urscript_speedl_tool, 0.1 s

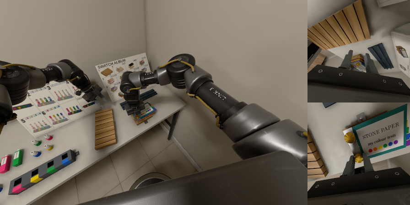R -112 580 386, 0 100 0, 89 0 47, 24. L -336 525 452, 43 90 -10, 24 0 97, 36. Base. Head -12 49. Camera 1450, 0 75 66, 100 0 0

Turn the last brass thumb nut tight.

speedl(in_tool([0.000, 0.000, 0.000, 0.00, 0.00, 2.12]), a=5) # right
rq_move(212) # right
speedl(in_tool([0.000, 0.000, 0.000, 0.00, 0.00, 0.00]), a=5) # left
rq_move(171) # left
set_base([0.000, 0.000, 0.00])
set_head([0.00, 0.00])
